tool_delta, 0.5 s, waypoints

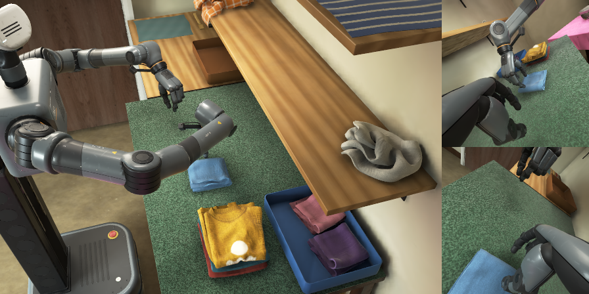R -73 992 1058, 2 98 -20, -10 20 97, 28, tips 17 16 124, 26 77 125, 6 44 75, -13 40 67. L -199 931 1234, 10 97 -21, -73 21 65, 13, tips 17 -26 124, 25 -67 125, 6 -44 75, -13 -40 67. Base. Camera 1070, -1 68 73, 100 2 0

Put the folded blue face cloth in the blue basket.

R500504553500501504501t500500500i500500500m500500499r500500500 L500502500500500500501t500500500i500500500m500500500r500500500 B500500500
